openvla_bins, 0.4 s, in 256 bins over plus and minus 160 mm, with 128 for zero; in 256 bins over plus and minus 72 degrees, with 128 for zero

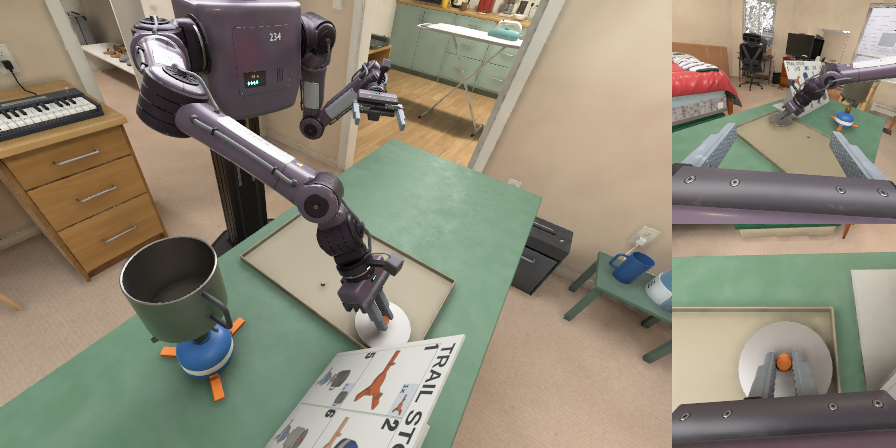R 96 191 606, 43 83 35, -51 54 -66, 18. L 115 -267 793, 1 77 -64, -99 -9 -12, 110. Base. Camera 575, 9 -73 -67

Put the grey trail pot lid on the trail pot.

125 90 90 127 132 132 0 128 128 128 128 128 128 255 128 128 128
